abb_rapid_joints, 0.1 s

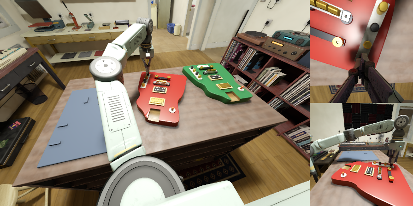R joints -16 108 92 52 74 99 148, 869 -125 90, 0 0 -100, 7 100 0, 0. Torso joints 617. Base. Head -14 48. Camera 232 -19 465, 65 -16 -74, -24 -97 0
MoveAbsJ [-15.9,108.2,92.1,51.6,74.2,99.4,147.5], vmax, fine, tool0;
g_MoveTo 0.0;
Set_torso [616.9];
Set_base [0.0,0.0,0.0];
Set_head [-13.9,48.0];

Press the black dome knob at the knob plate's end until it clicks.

g_MoveTo 0.4;
Set_base [0.0,0.1,0.0];
Set_head [-13.8,48.0];
